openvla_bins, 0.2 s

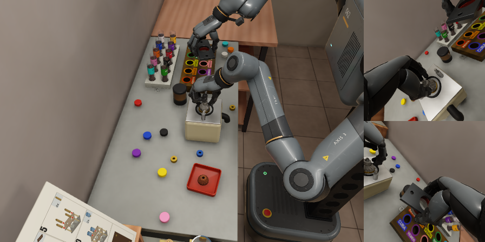R 84 -273 1050, 1 65 76, -98 15 -11, 52, tips 17 9 123, 26 78 124, 6 77 125, -14 43 57. L 82 -71 947, 2 65 76, 93 26 -25, 26, tips 17 -25 124, 25 -67 124, 6 -68 125, -13 -41 63. Base. Camera 1642, -2 -65 -76

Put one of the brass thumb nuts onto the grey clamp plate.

128 129 128 128 128 128 99 128 128 128 128 128 128 128 128 128 128 128 128 128 121 118 128 128 128 68 128 128 128 128 127 128 128 128 128 128 128 128 128 128 128
